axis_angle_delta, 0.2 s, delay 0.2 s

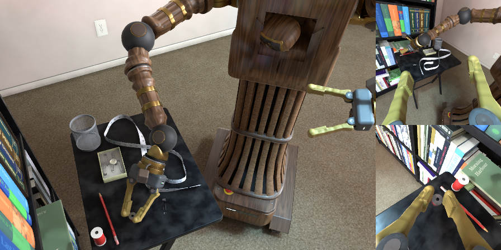R 692 -278 293, 77 -15 -62, -19 -98 0, 19. L 420 93 522, 8 -97 -23, -91 -16 39, 100. Camera 1014 -31 1020, -66 -21 -72, -30 95 1

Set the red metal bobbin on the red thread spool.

right position: 2.5 -4.5 1.7; rotation: 0.00 0.01 -1.00 8.0; gripper: 1.1
left rotation: 0.33 -0.89 -0.32 0.1
